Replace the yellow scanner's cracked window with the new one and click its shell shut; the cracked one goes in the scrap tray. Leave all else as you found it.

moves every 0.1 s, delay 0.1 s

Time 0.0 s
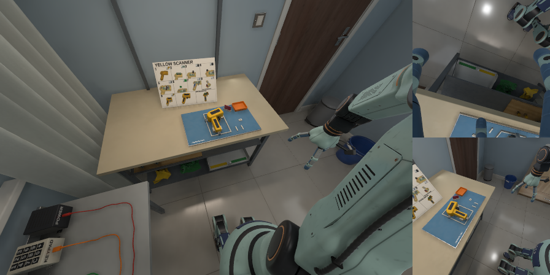C555 R614636327500600500401500486142t500418647i571541647m429541647e571517276

hold
B505500500
B518500500
B534500500
B547500500
B552500499
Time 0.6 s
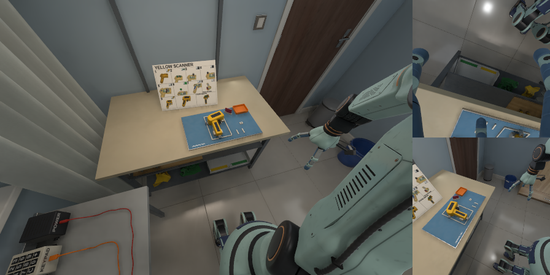C555 R614635327500600501401500486142t500418647i571541647m429541647e572517275

B549500499
B540500500
B525500500
hold
hold
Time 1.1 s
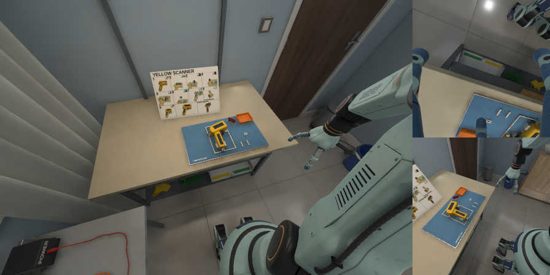C555 R614636326500600500401500486142t500418647i571541647m429541647e572516274

hold
hold
hold
hold
hold
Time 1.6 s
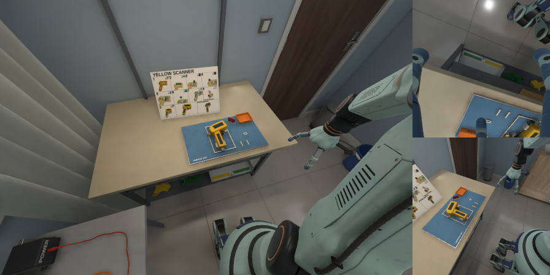C555 R614636327500600500401500486142t500418647i571541647m429541647e572516276

R492500504500501500500t500502500i498499500m502499500
R482501510t500512500i490494500m510494500
R471501517500503500500i490494500
R462501522501504500500t500510500i491495500m509495500
R455501525501506500500t500507499i491495499m509495499
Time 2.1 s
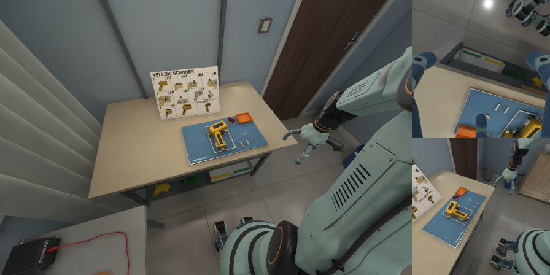C555 R605636332500600500401500490126t500429647i561535647m439535647e569516277

R452502527501507500500t500506500i491495500m509495500
R451502528501507501500t500505500i491495500m509495500
R451502528501508501500t500506500i490494500m510494500
R451502528501509501500t500507500i490494500m510494500
R450502528501509501500t500508500i490494500m510494500
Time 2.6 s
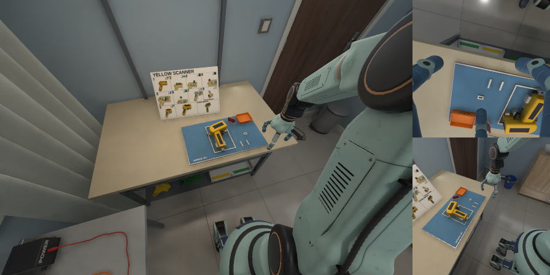C555 R578637346501600501400501503100t500438647i549528647m451528647e561518282

R451502527501509501500t500508500i496498500m504498500
R452502527501509500500t500508500i496498500m504498500
R451502528501509500500t500508500
R451502528501509501500t500499500i496497499m504497499
R452502527501509501500t500512499i480489496m520488496
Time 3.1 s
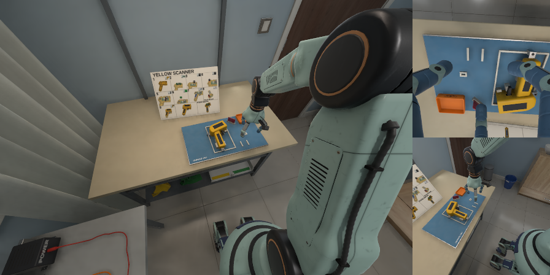C555 R552638361502600502402501520080t500450647i541524647m459524647e552522290

R451502528502508501500t500505499i494496499m506496499
R451502528501507501500t500519497i483490496m517490496
R451503528501507501500t500498501i510506502m490506502
R453505527501507500500t500496501
R456509525501506500500
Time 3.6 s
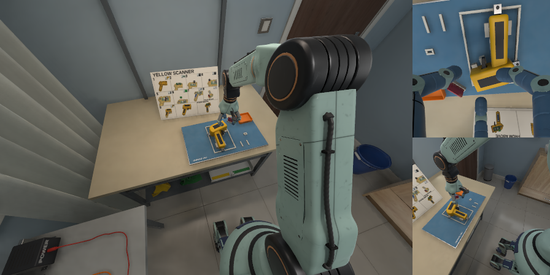C555 R525639376502600503406501535057t500460646i530517645m470517645e542531300

R467518519
R479526512501501501500
R490526506501501501500
R497520501
R500511500
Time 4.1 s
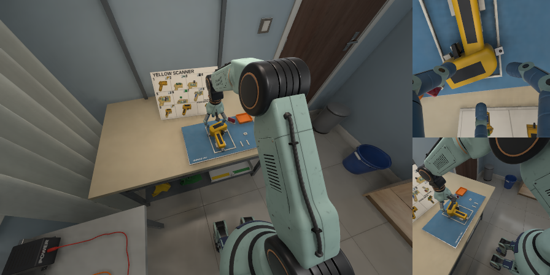C555 R512650383502600503408501539075t500454647i539523647m461523647e533543309

R500504500
hold
hold
R501507499
R501515498
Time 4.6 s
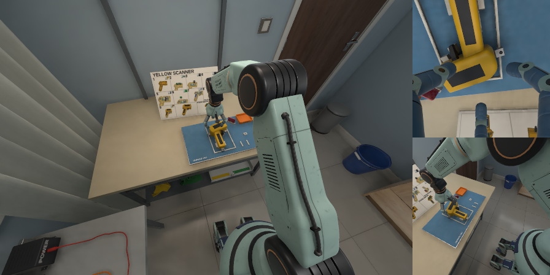C555 R512652384502600504408500539075t500454647i539523647m461523647e533545310

R501521498
R501522499501499500500
R501520499
R501516499
R500509500
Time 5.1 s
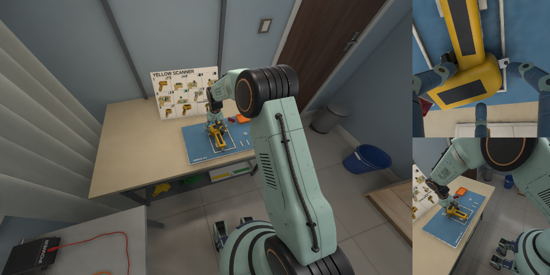C555 R512663383502600504408500538075t500454647i539523647m461523647e532549313

hold
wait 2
Rt500505500i496497500m505498500
hold
Rt500505500i496497500
Rt500499500i495498500m504497500
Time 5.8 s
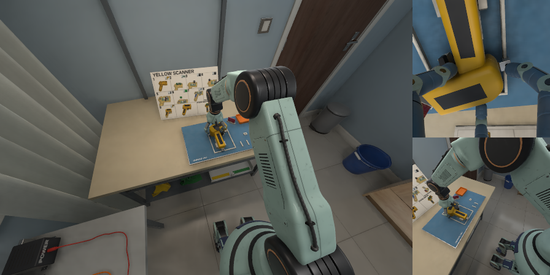C555 R512664383502600505408500538070t500456647i537521647m463521647e532550314

R500500500i495498500m504497500
Ri495498500m500499500
Ri495497500
Rt500507499i492495498m508495498
Rt500521495i476486490m526485490
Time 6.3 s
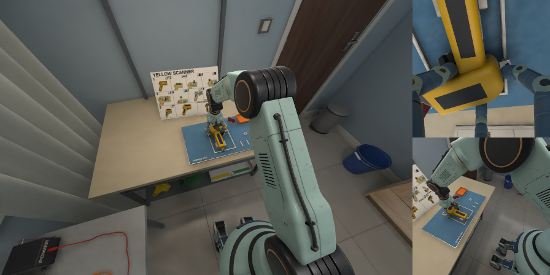C555 R512664383502600505408500538066t500456647i532519647m465521647e532550314

Rt500533488i463478478m540477479
R500499500t500535486i459476474m542476475
R500497500
R500494500t500532488i460477474
R500492500
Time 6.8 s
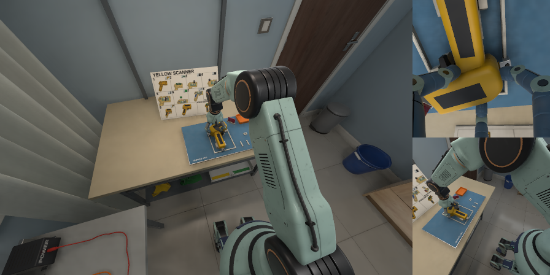C555 R512664383502600505408500538058t500461645i529517646m468519646e532549313

R500491500
R500488500
R500483500
R500480500
R500483500
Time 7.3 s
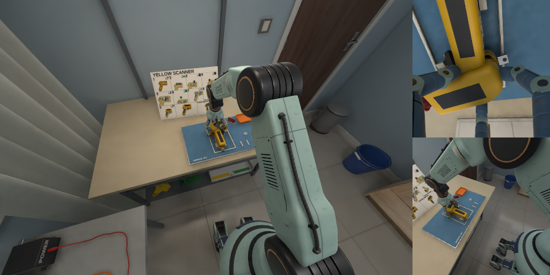C555 R512658383502600505408500538057t500461645i529517646m468519646e533546311

R500491500499500500500
hold
hold
hold
R489500498
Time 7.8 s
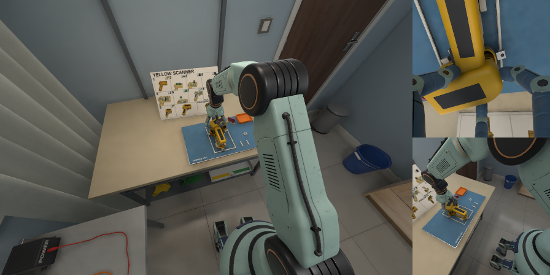C555 R512653383502600504408500538057t500461645i529517646m468519646e533544310

R477500497
R464500495500500499500
R455500493
R450501493500500499500
R451501493500500499500
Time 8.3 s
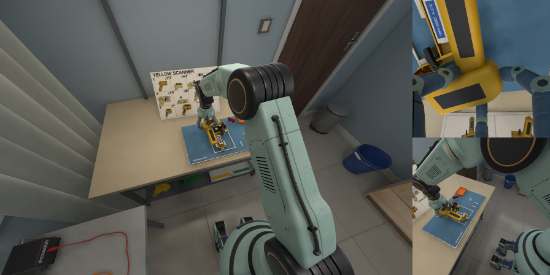C555 R498653381503600504408501538057t500461645i529517646m468519646e526547309

R455507494
R463514495
R475522496499499500500
R486526497
R495527499500500500500
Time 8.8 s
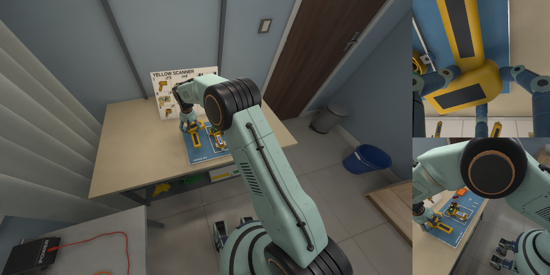C555 R476659377504600503407503538057t500461645i529517646m468519646e514556310

R499525500
R500519500
R500513500
R500506500i460478475
hold
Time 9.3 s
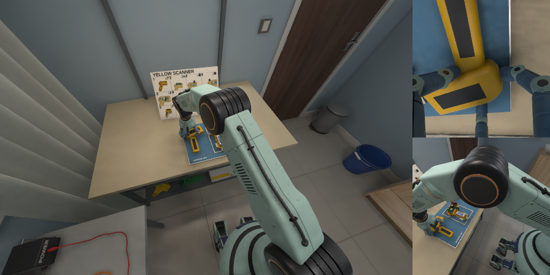C555 R475670377504600503407503538057t500461645i529517646m468519646e512562313

hold
Rt500524492i468483483m532481484
Rt500508498i488494496m512493497
Rt500499500i501500500m499500500
Rt500497500i503501500m498501500
Rt500496500i504502500m497502500
hold
Rm498501500
hold
R500498500t500501500i504502500m498501500
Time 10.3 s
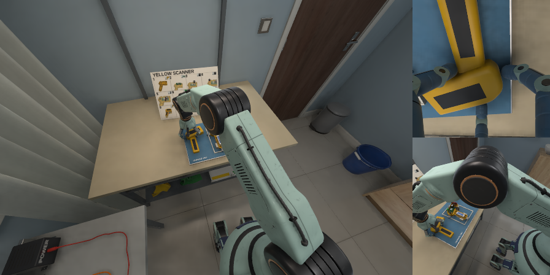C555 R475671377504600503407503538067t500456646i533520646m465521646e512562313

R500491500
R500483500t500501501
R500479500t500500501i502501500m499500500
R500481500
R500489500
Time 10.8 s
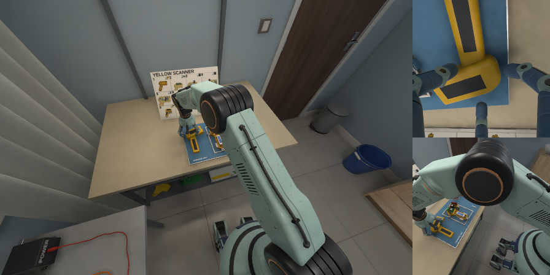C555 R475665377504600504407502538070t500457646i537522646m463522646e513559311

hold
hold
R500500500
R501499500t500506500i495497500m505497500
R506496502t500512500i490494500m510494500
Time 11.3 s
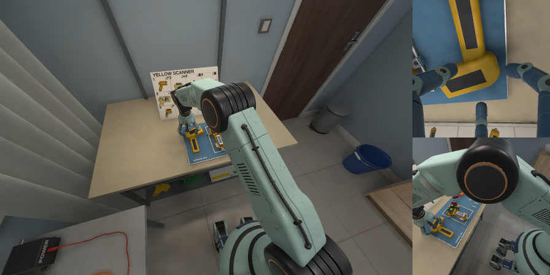C555 R475662377504600503407503538071t500456647i537522646m463522646e513557311

R513493504500501500500t500512500
R522489505t500512500i490494500m510494500
R529486507500502501500t500512500i490494500m510494500
R534485508499502501500t500512500i490494500m510494500
R537487509499503501500t500505500i491495500m509495500
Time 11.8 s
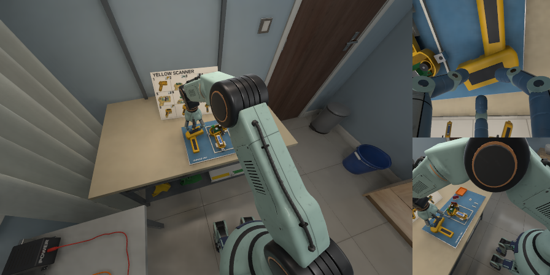C555 R486657380503600503408502540037t500475647i524514647m476514646e519553311

R540491510499503501500t500504500i496497500m504498500
R542495511499503501500i499499500m501499500
R543498511499503501500t500508497i493496496m507496496
R544499510499504501500t500501500i499500500m500499500
R544500510499503500500t500506498i492495497m508495497
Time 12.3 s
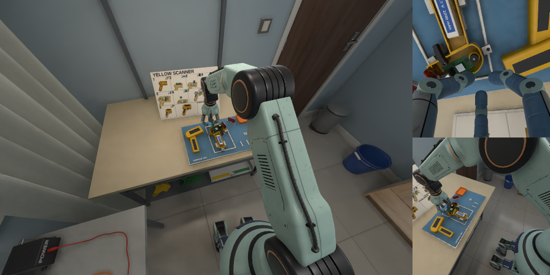C555 R508653385501600501411500545019t500483646i516509645m485509645e530549312

R543500511499503500500t500509496i488493494m512493494
R539502510t500498501i502501502m499501502
R534504508500502501500
R522508505
R510510503i504502501
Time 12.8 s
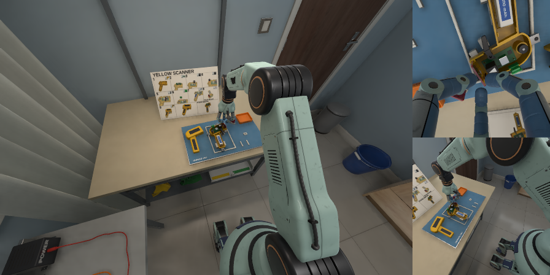C555 R529654391499600500413499549017t500483646i514508646m486508646e541549315

R503508501m498501500
hold
hold
hold
R500508499
R500515499
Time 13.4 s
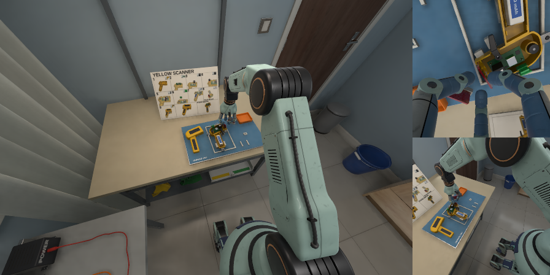C555 R530657391500600500413500549021t500481647i516509646m484509647e542551316

R500518500
R500516500
R500510500
hold
hold
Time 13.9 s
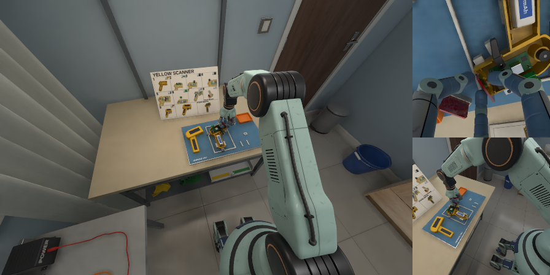C555 R530664391500600500413500549022t500481647i516509646m484509647e542555319

hold
Rt500505500i496498500m504498500
hold
Rt500505500m504498500
Rt500505500i496498500m504497500
Rt500505500i496498500m504497500
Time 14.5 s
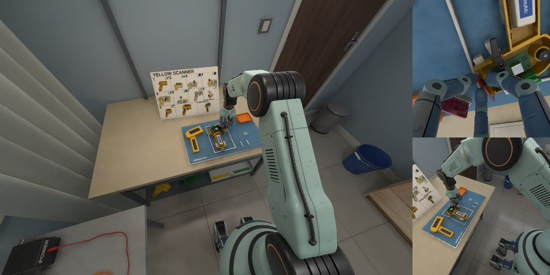C555 R530664391500600500413500549013t500486647i513507646m487508647e542555319

Rt500505500i496498500m504497500
Rt500505500i496498500m505498500
Rt500500499i500499500m505498500
Rm505497500
Rt500505498i495497498m504498498
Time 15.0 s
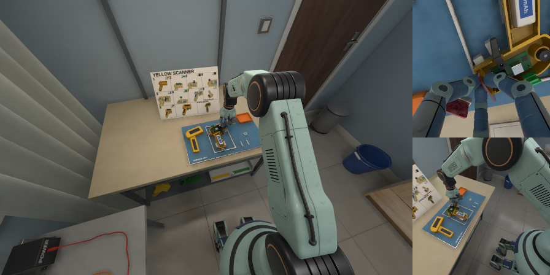C555 R530664391500600500413500549004t500491647i511506647m492504647e542555319

Rt500511495i487493492m511494492
Rt500517492i480489487m518491486
R500496500t500517491i479488485m519489485
R500488500
R501481500i480487486
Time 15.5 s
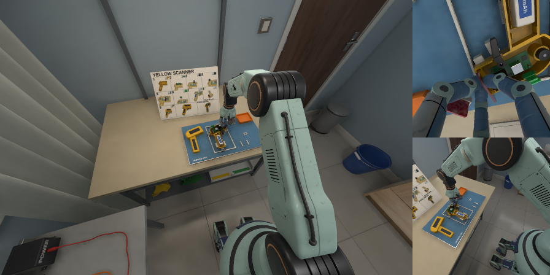C555 R530663391500600500413500549000t500494646i509506646m494503646e542554318

R501476500
R508475504500501498500
R520477512501503496500
R531484519502504493500
R538493522503506490500
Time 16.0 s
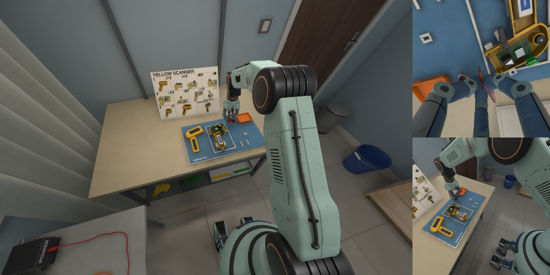C555 R536651394504600502414502552000t500494646i509506646m494503646e543550316

R542500523504507488500
R543501525505508487500
R542501525505508487500
R540503524505508488500
R532508519505506489500
